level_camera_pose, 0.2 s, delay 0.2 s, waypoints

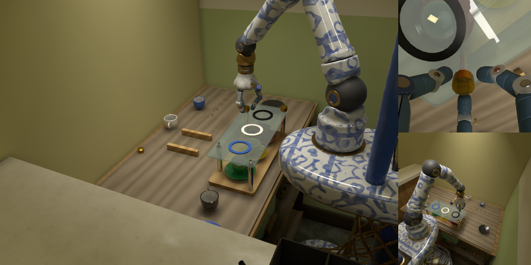R 138 675 1246, 0 100 0, -99 0 11, 33, tips 0 -25 147, 21 12 146, -22 12 146. Base. Camera 839, -4 53 85, 100 7 0
R534669562500600500401500511033t500500500i500500500m500500500 B500500500

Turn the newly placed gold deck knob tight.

R535669562500600500431500427032m501500500
